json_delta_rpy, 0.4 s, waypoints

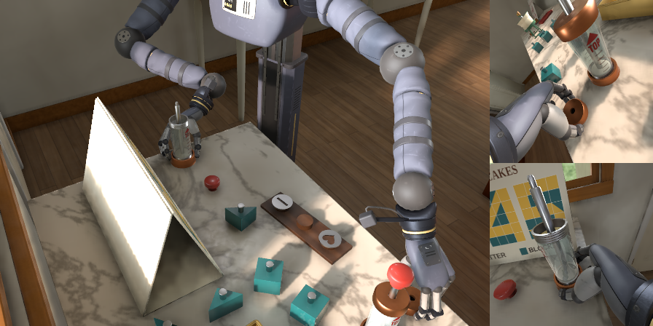R 478 94 18, 51 55 -67, 76 -64 5, 59, tips 15 10 125, 24 84 125, 7 84 125, -10 42 56, -22 42 51. L 504 765 16, 0 0 -100, -56 -83 0, 54, tips 15 -12 124, 24 -82 125, 6 -81 125, -10 -40 66, -22 -39 59. Base. Camera 1091 816 787, -59 -48 -65, -63 77 0

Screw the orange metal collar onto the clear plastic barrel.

{"right": {"position": {"x": -0.2, "y": -0.1, "z": 0.1}, "rotation": {"roll": 0.0, "pitch": -0.1, "yaw": 0.0}, "grip": 0.46, "thumb": {"thumb_x": 1.7, "thumb_y": 29.6, "thumb_z": -5.2}, "index": {"index_x": -1.4, "index_y": -16.6, "index_z": -2.0}, "middle": {"middle_x": -0.3, "middle_y": -14.5, "middle_z": -3.0}, "ring": {"ring_x": -0.2, "ring_y": 0.3, "ring_z": -0.3}, "little": {"little_x": 0.4, "little_y": 0.0, "little_z": -0.1}}, "left": {"position": {"x": 0.8, "y": -0.5, "z": 3.4}, "grip": 0.40, "thumb": {"thumb_x": 0.1, "thumb_y": -8.0, "thumb_z": -0.9}, "index": {"index_x": 0.0, "index_y": 3.0, "index_z": 0.0}, "middle": {"middle_x": 0.1, "middle_y": 5.0, "middle_z": -1.2}, "ring": {"ring_x": 0.0, "ring_y": 0.0, "ring_z": -4.6}, "little": {"little_x": 1.0, "little_y": -1.0, "little_z": -4.3}}}
